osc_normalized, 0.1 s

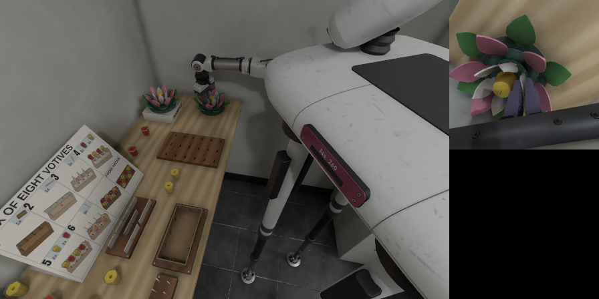R 839 203 78, 8 -12 -99, -53 84 -14, 5. Base. Camera -153 407 768, 65 -20 -74, -30 -95 0

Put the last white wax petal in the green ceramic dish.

[0.001, 0.000, -0.004, 0.000, 0.000, 0.000, 0.99, 0.000, 0.000, 0.000]
